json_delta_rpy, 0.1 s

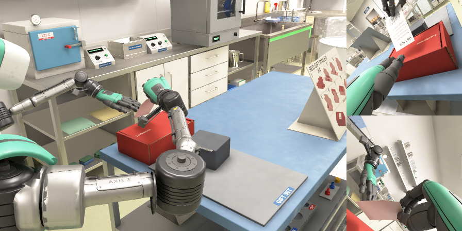R 638 64 1051, 54 61 -58, -4 70 71, 0, tips 15 41 124, 23 53 125, 5 51 123, -10 43 55, -22 41 51. L 623 255 915, 14 -23 -96, -52 81 -27, 30, tips 56 -104 75, 27 -143 97, 4 -153 102, -18 -145 98, -40 -122 85. Base. Camera -39 -721 1424, 64 66 -39, 70 -71 -3

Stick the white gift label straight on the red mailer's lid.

{"right": {"position": {"x": 16.4, "y": 1.6, "z": -2.1}, "middle": {"middle_x": -0.5, "middle_y": -1.2, "middle_z": 0.0}}}
